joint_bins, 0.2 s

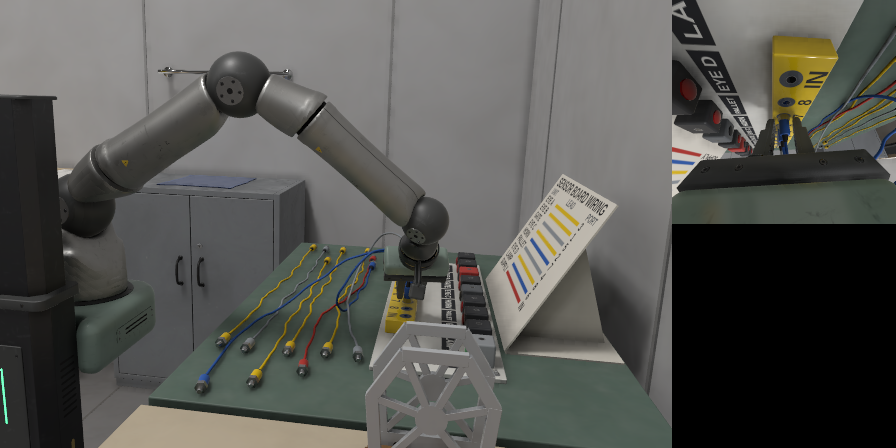R joints 100 50 16 82 33 60 -118, 185 -584 59, 64 11 -76, -16 99 0, 24. Torso joints 519. Base. Camera -896 -620 413, 97 16 -21, 17 -98 3

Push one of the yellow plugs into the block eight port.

127 119 123 131 123 130 134 55 128 128 128 128
